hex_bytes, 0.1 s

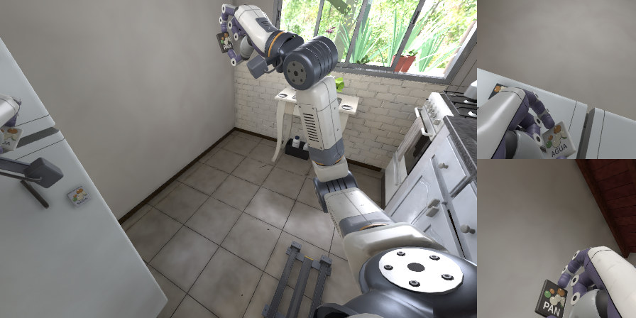R -31 63 536, -60 41 69, -28 -91 29, 22, tips 17 20 107, 17 70 108, 6 45 63, -10 42 56, -22 42 51. L -395 172 284, -63 66 40, -1 51 -86, 22, tips 17 -21 107, 17 -71 107, 6 -45 63, -10 -43 56, -22 -41 51. Base. Camera 485, 0 61 79, 100 0 0

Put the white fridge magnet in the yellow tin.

800800800800800800ED5800800800800800800800800800800800800800800800800800800800800800EDC7FA7FD7F28008008008008008008008008008008008008C06BA74D
